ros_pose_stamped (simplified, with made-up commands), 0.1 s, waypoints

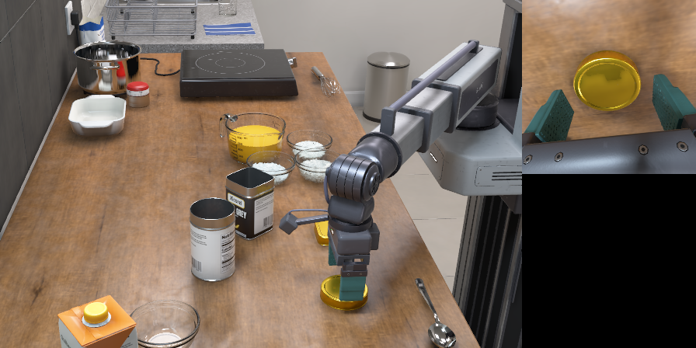R 422 514 42, 0 0 -100, 0 -100 0, 94. Camera 665 1523 738, -9 -89 -44, -100 9 2
pose: {position: {x: 0.4222, y: 0.5136, z: 0.0416}, orientation: {x: -1.000, y: 0.000, z: -0.001, w: 0.000}}
gripper: {position: 0.0940}

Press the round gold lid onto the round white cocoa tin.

pose: {position: {x: 0.4222, y: 0.5136, z: 0.0325}, orientation: {x: -1.000, y: 0.000, z: -0.001, w: 0.000}}
